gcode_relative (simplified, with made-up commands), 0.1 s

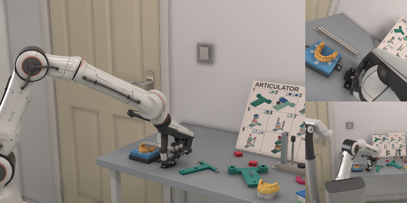R 533 -400 12, 0 0 -100, 98 -21 0, 0, tips 24 53 155, 27 76 156, 9 62 94, -14 58 84, -30 58 75. Base. Camera -1021 -1175 692, 85 47 -25, 47 -88 -2

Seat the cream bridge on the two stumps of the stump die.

G91 G1 X0.0 Y0.0 Z4.0 A0.0 B0.0 C0.0 S0.2
